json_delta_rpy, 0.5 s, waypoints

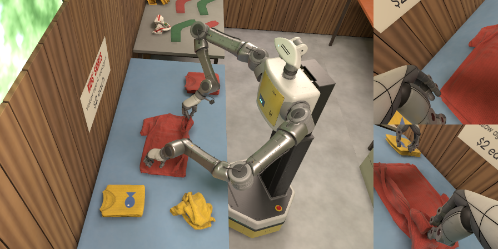R 478 -227 123, 1 0 -100, 100 2 1, 0, tips 17 41 135, 26 53 135, 7 53 136, -11 51 132. L 743 49 110, 0 1 -100, -76 65 1, 36, tips 14 -25 134, 25 -76 135, 7 -77 135, -11 -77 131. Base. Camera 946 1076 1590, -22 -63 -74, -96 29 4

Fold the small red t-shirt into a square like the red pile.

{"right": {"position": {"x": -15.4, "y": 1.4, "z": 16.8}, "rotation": {"roll": 0.1, "pitch": 0.2, "yaw": 4.1}, "thumb": {"thumb_x": 7.0, "thumb_y": 49.0, "thumb_z": -29.0}, "index": {"index_x": -9.1, "index_y": -25.9, "index_z": -14.8}, "middle": {"middle_x": -2.0, "middle_y": -16.1, "middle_z": -9.2}, "ring": {"ring_x": 0.0, "ring_y": 0.4, "ring_z": -0.1}}, "left": {"position": {"x": 0.3, "y": 0.7, "z": -0.3}, "thumb": {"thumb_x": -0.2, "thumb_y": 0.5, "thumb_z": 0.0}, "index": {"index_x": 0.0, "index_y": 0.1, "index_z": 0.0}, "middle": {"middle_x": -0.5, "middle_y": -0.1, "middle_z": 0.3}, "ring": {"ring_x": 0.0, "ring_y": 0.8, "ring_z": -0.3}}}
